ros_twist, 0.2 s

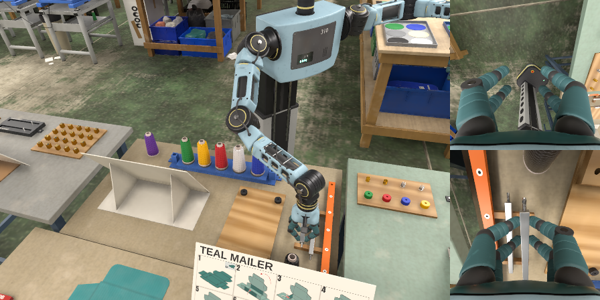R 546 -340 78, 4 -3 -100, -66 -75 0, 7, tips 18 -12 129, 19 11 130, -19 11 131, -19 -12 130. L 399 474 353, 0 0 -100, 62 -78 0, 48, tips 19 32 131, 19 -32 131, -19 -32 131, -19 32 131. Base. Camera 1007 -799 968, -70 32 -64, 46 89 -7

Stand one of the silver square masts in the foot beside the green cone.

right_twist: {linear: {x: 0.024, y: 0.068, z: 0.085}, angular: {x: -0.19, y: -0.28, z: 0.59}}
right_gripper: {position: 0.000}
right_thumb: {thumb_x: 0.000, thumb_y: 0.000, thumb_z: 0.000}
right_index: {index_x: 0.000, index_y: 0.000, index_z: 0.000}
right_middle: {middle_x: 0.000, middle_y: 0.000, middle_z: 0.000}
right_ring: {ring_x: 0.000, ring_y: 0.000, ring_z: 0.000}
left_twist: {linear: {x: 0.000, y: 0.000, z: 0.000}, angular: {x: 0.00, y: 0.00, z: 0.00}}
left_gripper: {position: 0.048}
left_thumb: {thumb_x: 0.000, thumb_y: 0.000, thumb_z: 0.000}
left_index: {index_x: 0.000, index_y: 0.000, index_z: 0.000}
left_middle: {middle_x: 0.000, middle_y: 0.000, middle_z: 0.000}
left_ring: {ring_x: 0.000, ring_y: 0.000, ring_z: 0.000}
cmd_vel: {linear: {x: 0.000, y: 0.000}, angular: {z: 0.00}}
